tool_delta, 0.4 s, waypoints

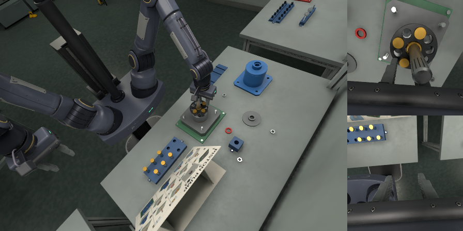R -440 446 152, 0 100 0, -66 0 -75, 50. L 13 703 487, 0 100 0, -86 0 52, 30. Base. Camera 1649, -17 84 51, 98 19 0

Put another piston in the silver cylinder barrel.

R499500500 L511500389501500498503 B500500500
